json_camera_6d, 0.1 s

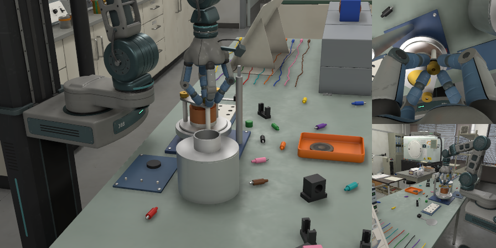R 55 -66 1237, 4 92 39, -99 10 -12, 25, tips 0 -23 156, 22 0 156, 0 22 156, -23 0 156. Base. Camera 567, -4 -92 -39
{"arm": {"position": [0.055, -0.066, 1.237], "rotation": [0.145, 0.379, -0.914, -0.988, 0.096, -0.117], "gripper": 0.025, "thumb": [0.000, -0.023, 0.156], "index": [0.022, 0.000, 0.156], "middle": [0.000, 0.022, 0.156], "ring": [-0.023, 0.000, 0.156]}, "base": [0.000, 0.000, 0.000]}

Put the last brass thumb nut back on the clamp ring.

{"arm": {"position": [0.055, -0.066, 1.237], "rotation": [0.146, 0.379, -0.914, -0.988, 0.096, -0.118], "gripper": 0.037, "thumb": [0.000, -0.028, 0.157], "index": [0.028, 0.000, 0.157], "middle": [0.000, 0.028, 0.157], "ring": [-0.029, 0.000, 0.157]}, "base": [0.000, 0.000, 0.000]}
